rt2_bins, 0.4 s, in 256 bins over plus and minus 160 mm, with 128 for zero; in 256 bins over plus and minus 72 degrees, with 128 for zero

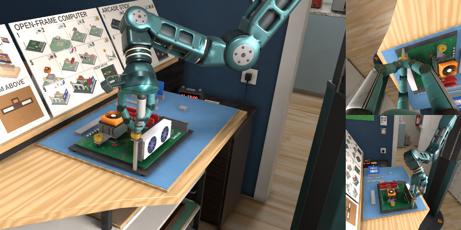R 494 109 150, 0 0 -100, 21 -98 0, 0, tips 0 -8 153, 7 4 153, -7 4 153. Base. Camera 478 946 563, -8 -91 -41, -100 5 7

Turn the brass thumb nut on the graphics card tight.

0 128 128 115 129 128 97 255 128 133 125 123 125 125 134 125 125 128 128 128
